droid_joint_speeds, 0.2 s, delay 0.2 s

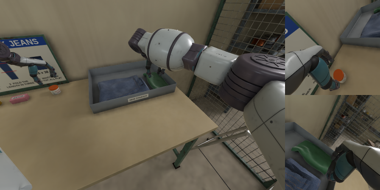R joints 123 -10 -90 63 54 -100 104, 825 272 952, 2 0 -100, 82 -57 2, 50, tips 21 23 153, 30 93 155, 6 94 155. L joints 100 111 -80 87 106 -43 -12, 465 887 928, 0 0 -100, -96 -26 0, 76, tips 21 -10 153, 30 -106 155, 6 -106 155. Torso joints 363. Base. Head 29 41. Camera 231 40 1321, 66 36 -66, 48 -88 0

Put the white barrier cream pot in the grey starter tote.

[0.00, 0.00, 0.00, 0.00, 0.00, 0.00, 0.00, 0.58, 0.000, 0.000, 0.000, 0.000, 0.000, 0.000, 0.000, 0.000, 0.000, 0.00, -0.01, -0.02, -0.01, 0.00, 0.03, 0.00, 0.36, 0.000, 0.000, 0.000, 0.000, 0.000, 0.000, 0.000, 0.000, 0.000, 0.000, 0.000, 0.000, 0.00, 0.00, 0.00]
